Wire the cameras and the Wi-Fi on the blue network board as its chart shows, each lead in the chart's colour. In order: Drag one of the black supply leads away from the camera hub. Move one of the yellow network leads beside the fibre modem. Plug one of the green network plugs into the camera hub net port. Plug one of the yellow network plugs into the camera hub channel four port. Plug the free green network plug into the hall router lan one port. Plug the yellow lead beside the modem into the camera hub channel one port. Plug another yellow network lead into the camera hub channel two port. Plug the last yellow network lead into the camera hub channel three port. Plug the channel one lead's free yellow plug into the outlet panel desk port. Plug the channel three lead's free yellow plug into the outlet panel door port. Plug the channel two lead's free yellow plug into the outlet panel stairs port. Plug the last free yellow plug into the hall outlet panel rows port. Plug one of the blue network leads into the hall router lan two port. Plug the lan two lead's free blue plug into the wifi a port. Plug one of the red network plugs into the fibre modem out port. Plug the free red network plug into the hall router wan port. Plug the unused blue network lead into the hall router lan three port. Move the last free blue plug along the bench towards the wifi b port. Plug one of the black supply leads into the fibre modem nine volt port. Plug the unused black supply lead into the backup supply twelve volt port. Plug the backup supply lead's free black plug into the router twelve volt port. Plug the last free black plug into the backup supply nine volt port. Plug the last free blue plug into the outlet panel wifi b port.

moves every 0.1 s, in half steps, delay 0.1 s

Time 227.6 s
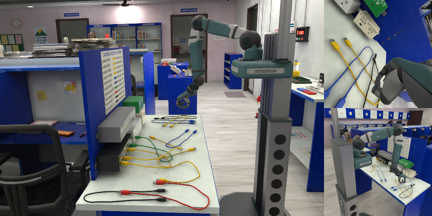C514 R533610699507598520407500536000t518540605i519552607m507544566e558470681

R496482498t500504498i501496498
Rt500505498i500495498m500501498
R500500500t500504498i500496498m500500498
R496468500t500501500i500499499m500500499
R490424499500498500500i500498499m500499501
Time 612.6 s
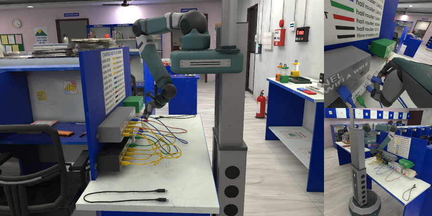C514 R471598595448585494484497599004t516533606i518559608m507545563e474481605

R494500499498500502500
R488500495496500504500
R482498496
R482498496498498504500
R484498497498498502500
R486500497498496500500
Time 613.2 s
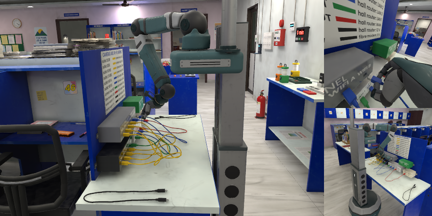C514 R468598594445583492484499599004t516533606i518559608m507545563e471480602

R486498497500496500500
R488498497500496500500
R492498497
R494500495500498500500t501507497i502490494
R493500493500496500500t501509496i502488493
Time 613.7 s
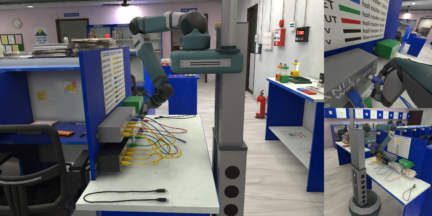C514 R465597594445583490481499598004t515533606i518559608m507545563e470479601

R493500493t502511495i503486492
R496500494t502512493i503485491
R496500496500498500500t503514492i504484490
Rt503516491i504483489
hold
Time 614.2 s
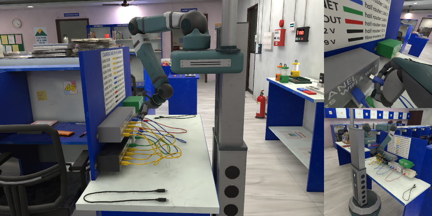C514 R465597592446583489479499598004t515533606i518559608m507545563e469479600

hold
hold
R500500500
R506502499502502500500
R514502503502502498500
R523502506502502496500t502514492i503485490
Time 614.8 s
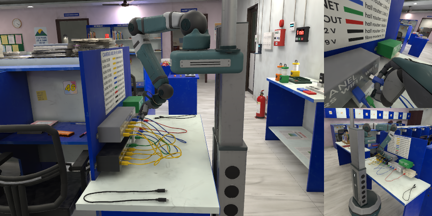C514 R466598592446583490480499598003t515533607i518559608m507545563e469480600

R523502512503500492500t502510495i503488494m500501499
R517502517503498488500t502506497i502491496
R509502517503498488500i499492496
R507502513503498492500i498493496
R505502508502498496500i500492495m500500501
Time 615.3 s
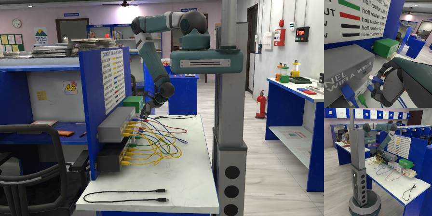C514 R470598595453588492479498598004t516533607i519558608m507546562e473478604

hold
hold
hold
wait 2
R494498502500498500500
R486496503
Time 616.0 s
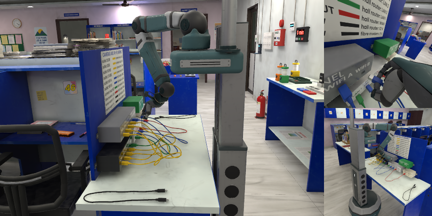C514 R470598596454588492479498598004t516533607i519558608m507546563e473477604

R482496502500496500500
R482498500500496500500
R484498497500496500500
R486498497500496500500
R488498497500496500500
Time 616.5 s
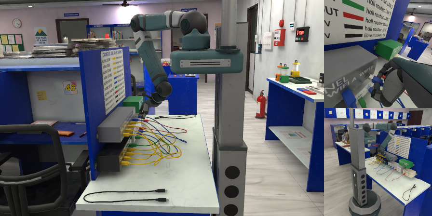C514 R466598596454588490475498597004t516533607i519558608m507546563e471475602

R490498497500496500500
R492498495
R495500492500498500500
R495500492500498500500t501509495i501490495
R495500490500496500500t502510494i502488493
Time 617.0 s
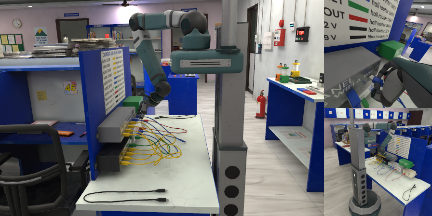C514 R464597595454588489473498596004t516533607i519559608m507546563e470474600

R495500490t502512493i503486492
Rt502513493i503484491
R497502492t503514492i504482489
Rt503515492
Rt504515491
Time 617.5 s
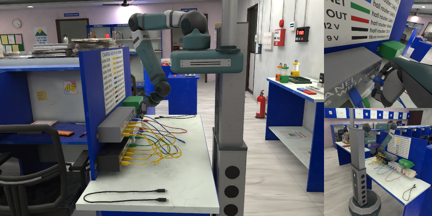C514 R464597594454588488472498596004t515534606i518560608m507546563e469474600

hold
hold
R497502492506494497500
R497502492510490497500
R497502490512488499500
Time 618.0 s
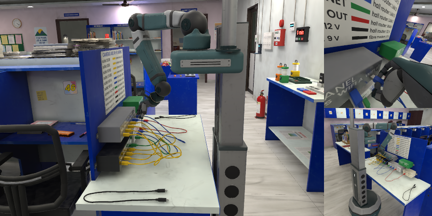C514 R464597594454588489470496595004t515535606i518561608m507546563e469475600

R497502490512490499500
R497502492502498500500
R497502492490506501500
R499502492484510499500
R499502492482512500500
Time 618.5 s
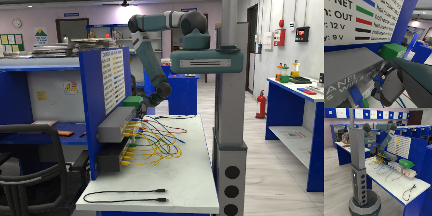C514 R463597593453588490470495595003t516535605i518561609m507546563e469475599

R499502492482512500500
R499502492486510499500
R499502492496500498500
R499502492506492498500
R499502492512488497500
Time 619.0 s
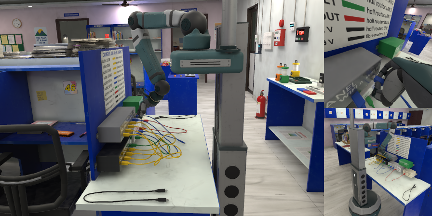C514 R463597593452586485478505597003t515535605i518561608m507546563e469472599

R499502492512488497500
R499502492508492497500
hold
hold
R507502491
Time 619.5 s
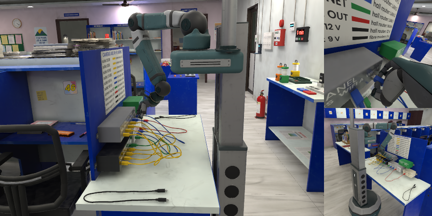C514 R463597593454588488472498596003t516535605i518561609m507546563e469474599

R515502491502500498500
R527502490500504498500
R535502491500506500500
R530500497500506500500t502512494i502487493
R522502498500504500500t502508497i502491496m500500499
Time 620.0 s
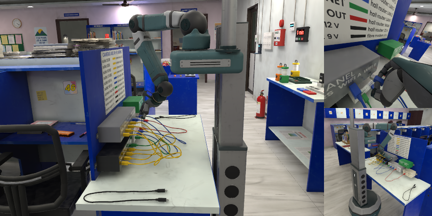C514 R469597592454588490475498597003t517534605i518559608m507546563e471477602

R510500499t502506497i502492496
hold
R502500500500500500500
hold
hold
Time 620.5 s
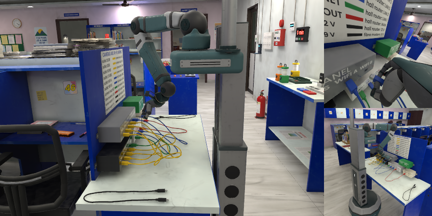C514 R471597592454588491477498597003t518534605i519559608m507546562e472478603

hold
hold
R502488502503492490500
R506478501506480475500
R516470501509464459500
R530470497507452445500
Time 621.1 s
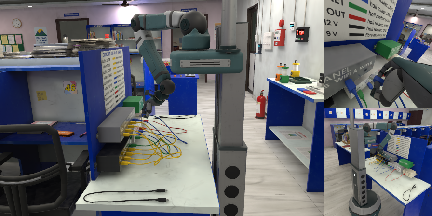C514 R472595592465593489467499594003t518534605i519559608m507546562e473468603

R548482496507442437500t501507497i501491496m500499501
R564496497503436438500t501509496i501490495
R572506496497432440500t501511495i502488494
R576510496491432445500t501513493i502487492
R576512496488430449500t502514492i503485491
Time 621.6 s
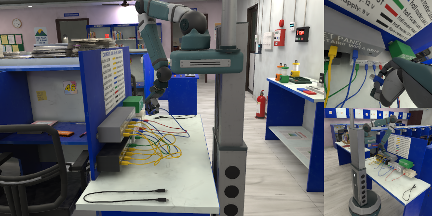C514 R487593591517598489431520569003t517534606i519559608m507545563e480453604

R576512496482428455500t503516491i503484490
R576514496477428460500
R578514495473428466500t502516491
R578514495468430475500
R578514493464434481500
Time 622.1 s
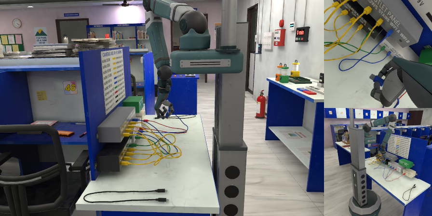C514 R510596590558581501419558506003t517534606i518559608m507545563e493451612

R576516494461436489500
R570520492457438496500
R556530493454438504500
R538544493453434510500
R520560494451428518500
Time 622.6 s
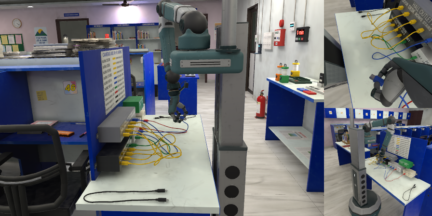C514 R528601589559580507437551442003t517534606i518559608m507545563e509461622

R508572495452424524500
R504578498451426532500
R502578498451432536500
R502576498459448534500
R500572498468464527500
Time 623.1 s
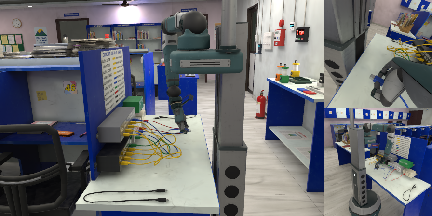C514 R529621587533594498482504402003t517534606i518559608m507545563e512485625

R500560500481480518500
R500548500493490509500t502512493i503488493
R500532500t501508496i502491496m500501499
R500518498t501507496i501493496
R500508500
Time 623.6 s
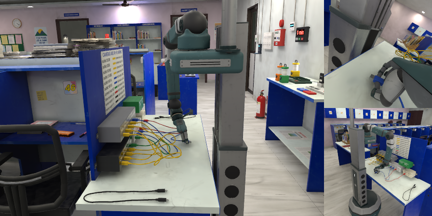C514 R528633587523597491495491400003t517534606i520559609m507545562e513498624

R500502500
hold
hold
hold
Rt501505497i501494497m500500501
Rt500502499i500498499m500500501
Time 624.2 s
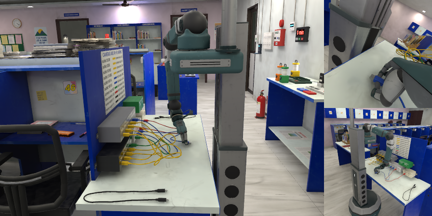C514 R528634587523597491495492400003t517534605i518559608m507546562e513498624

Rt500499500i500501500m500500499
Rt500496501i500503500m500500499
Rt500494500i500504499
Rt500490501i499510499m500499505
Rt500493501i499508499m500498507
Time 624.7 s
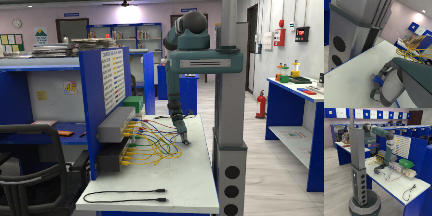C514 R528634587523597491495492400008t517531606i518563608m507546562e513498624

Ri499505500m500499506
Ri499500500m499500506
Rm499500506
R500496500
R498482500
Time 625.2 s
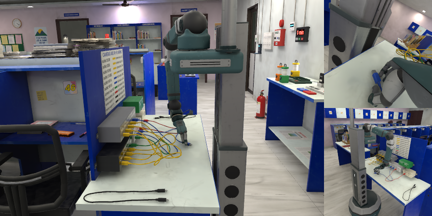C514 R528634587523597491495492400018t517524607i517569608m506544572e513498624

R494470499500496500500
R478462496500486500500m500500501
R463462491500476500500
R459468489500472500500
R465480491498478500500
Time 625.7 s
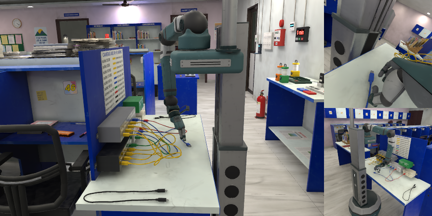C514 R524627586524597494505492400018t517524607i517569608m506544574e505491623

R482490496498486500500
hold
hold
hold
hold
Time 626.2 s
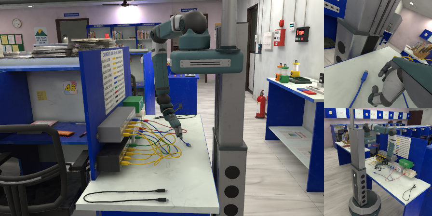C514 R520624585524597496516492402018t517524607i517569608m506544574e497488620

hold
hold
R491484491508500495500
R480466476519498490500
R462438455533494487500
R451416438545492486500
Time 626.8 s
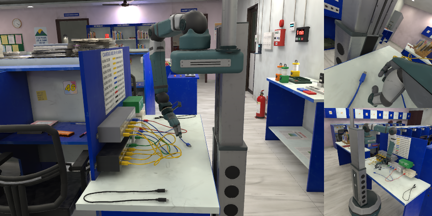C514 R517619582529596505516500401018t517524607i517569608m506544574e485480614

R446398428551492492500
R443392425552492498500
R443392425549496508500
R441396423544500516500
R439416421536504525500
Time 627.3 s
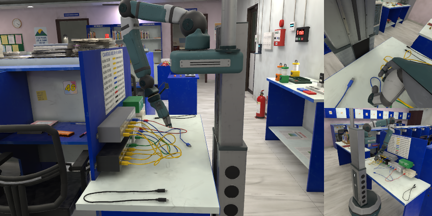C514 R502592565530583547522542412018t517524607i517569608m506544574e457449568

R431440416529506530500
R422474408519512533500
R413500401511520535500
R409516397503532536500
R405518398495540537500
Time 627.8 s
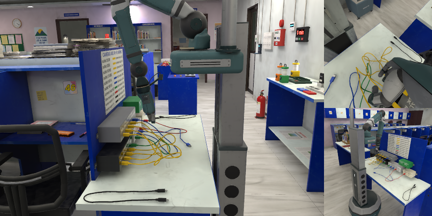C514 R482583540514578561498562422018t517524607i517569608m506544574e461437526

R407520396489548535500
R406520392483556534500
R408522387476560530500
R408522383470562527500
R408522383466562525500
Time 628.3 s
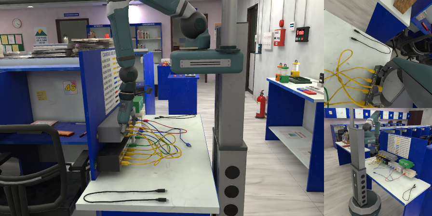C514 R459588512516589544447545428018t517524607i517569608m506544574e464441512

R408526385460564523500
R410530387456564520500
R412534389451562516500
R415534393449558512500
R421532402449552510500
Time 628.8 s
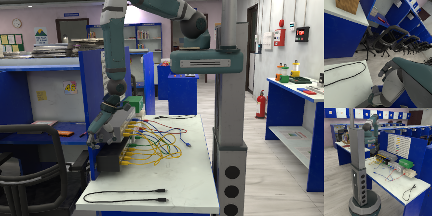C514 R438595485515599504412515456018t517524607i517569608m506544574e463451504

R437526425458540508500
R458518449470528505500
R476510476482514504500
hold
hold
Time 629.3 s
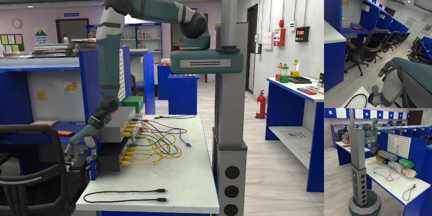C514 R424600466506595470401501483018t517524607i517569608m506544574e461464498

R498500502500500500500
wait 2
R500500500
hold
B497500500
B487500500
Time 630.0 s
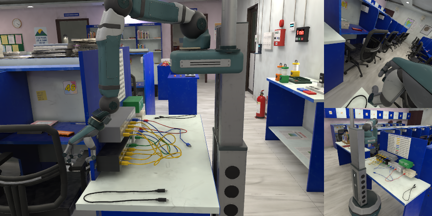C514 R424600466506595470401500483018t517524607i517569608m506544574e462464498

B472500499
B458500498
B447500498
B440500498
B437500498
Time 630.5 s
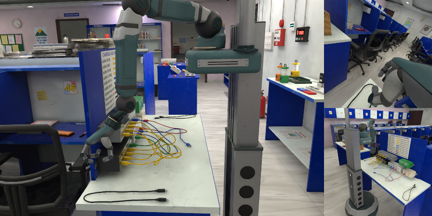C514 R446600465506595470401500483018t517524607i517569608m506544574e483464497

B437500497
B441500497
B449500498
B461500499
B475500499
